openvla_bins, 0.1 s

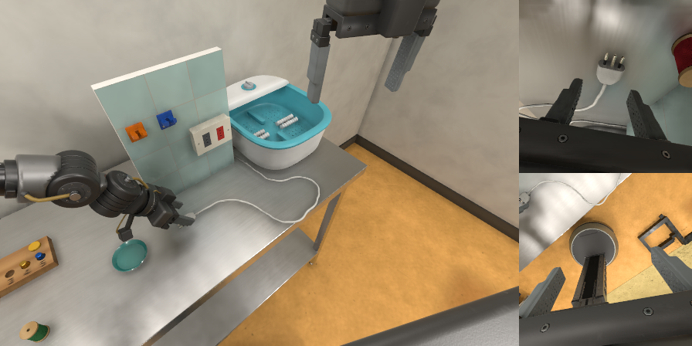R 131 -119 340, 0 67 75, 97 -19 17, 110. L -209 110 682, 41 32 85, -63 -58 52, 58. Camera 630, 0 -67 -75

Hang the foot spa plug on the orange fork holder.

128 128 128 128 128 128 255 128 131 132 128 128 128 134
